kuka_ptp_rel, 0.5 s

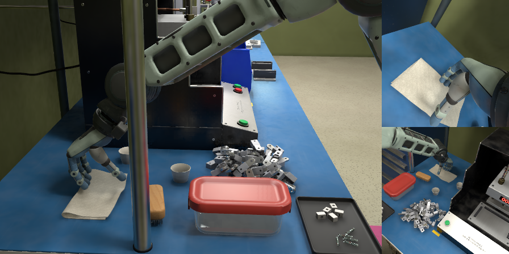R joints -17 27 -22 99 25 24 -20, 958 -53 30, -7 0 -100, 100 0 -7, 58, tips 5 -24 96, 18 47 105, 3 47 105, -10 48 102, -23 49 92. Camera 721 669 434, 5 -93 -37, -100 -6 0

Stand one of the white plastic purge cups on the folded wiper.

PTP_REL {A1 -0.28, A2 -0.65, A3 -0.27, A4 0.37, A5 -0.38, A6 0.26, A7 0.27}
GRIP(53.2)
SET_thumb({thumb_x -0.1, thumb_y 1.7, thumb_z 2.4})
SET_index({index_x -0.1, index_y 3.5, index_z 0.7})
SET_middle({middle_x 0.3, middle_y 2.0, middle_z 0.8})
SET_ring({ring_x 0.0, ring_y 1.8, ring_z 0.0})
SET_little({little_x -0.1, little_y 2.6, little_z 1.0})
